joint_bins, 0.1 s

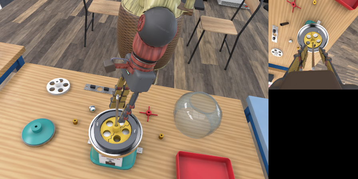R joints -9 27 30 76 -21 42 -101, 712 45 954, 15 -21 -97, 82 57 0, 45. Torso joints 262. Base. Camera 1051 134 1422, -68 -11 -73, -26 96 9

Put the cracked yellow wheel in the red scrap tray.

128 133 130 126 125 123 131 87 128 128 128 128
